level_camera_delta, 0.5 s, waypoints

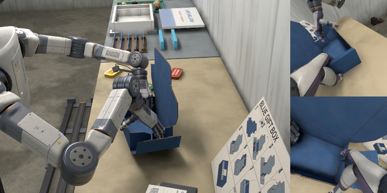R -49 774 1151, -32 94 12, 95 32 5, 96, tips 15 -22 118, 22 114 119, 3 117 119, -13 116 116, -28 112 97. L -65 825 1381, -9 99 -9, -22 6 97, 4, tips 15 -38 123, 22 -57 125, 4 -57 124, -12 -57 121, -27 -58 108. Base. Camera 843, -2 48 88, 100 4 0

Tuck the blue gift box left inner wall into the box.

R500500500500500500476t501509506i495492505m503427454r503424451l506426465 L500500500500500500496t502478490i498514494m501506497r500503499l500500500 B500500500
